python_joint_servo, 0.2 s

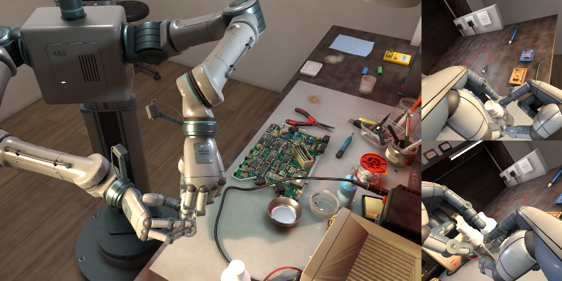R joints 75 5 93 73 0 22 -33, 607 290 111, 2 97 -22, 100 -2 3, 24, tips 14 28 122, 24 66 123, 6 67 122, -8 28 64, -17 30 56. L joints 143 63 41 100 78 61 -148, 603 294 152, 4 -21 -98, -98 -19 1, 32, tips 15 -24 122, 24 -71 123, 6 -71 122, -8 -31 78, -18 -32 70. Torso joints 733. Camera 1054 306 694, -76 6 -65, 7 100 0
right.servo_j([1.308, 0.079, 1.618, 1.281, 0.008, 0.378, -0.585])
right.gripper.move(0.024)
right.move_thumb(0.014, 0.028, 0.122)
right.move_index(0.024, 0.066, 0.123)
right.move_middle(0.006, 0.067, 0.122)
right.move_ring(-0.008, 0.028, 0.064)
right.move_little(-0.017, 0.030, 0.056)
left.servo_j([2.499, 1.097, 0.722, 1.743, 1.362, 1.070, -2.592])
left.gripper.move(0.032)
left.move_thumb(0.015, -0.024, 0.122)
left.move_index(0.024, -0.071, 0.123)
left.move_middle(0.006, -0.071, 0.122)
left.move_ring(-0.008, -0.031, 0.078)
left.move_little(-0.018, -0.032, 0.070)
torso.move(0.733)

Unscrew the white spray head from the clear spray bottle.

right.servo_j([1.308, 0.079, 1.618, 1.282, 0.007, 0.379, -0.585])
right.gripper.move(0.008)
right.move_thumb(0.019, 0.061, 0.107)
right.move_index(0.020, 0.044, 0.117)
right.move_middle(0.006, 0.056, 0.118)
right.move_ring(-0.009, 0.028, 0.063)
right.move_little(-0.016, 0.031, 0.057)
left.servo_j([2.511, 1.108, 0.718, 1.754, 1.355, 1.078, -2.594])
left.gripper.move(0.025)
left.move_thumb(0.015, -0.028, 0.122)
left.move_index(0.024, -0.067, 0.123)
left.move_middle(0.006, -0.068, 0.122)
left.move_ring(-0.008, -0.031, 0.077)
left.move_little(-0.018, -0.032, 0.071)
